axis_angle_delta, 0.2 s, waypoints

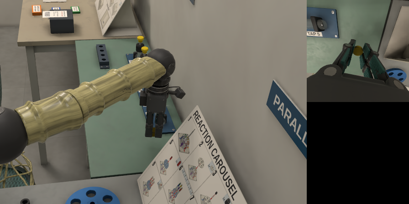R 737 -299 91, -1 0 -100, -9 -100 0, 24. Camera 616 -1268 881, 9 81 -58, 100 -7 7

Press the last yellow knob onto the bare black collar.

position: 0.8 4.2 2.7; rotation: 0.01 0.00 1.00 3.5; gripper: 0.0
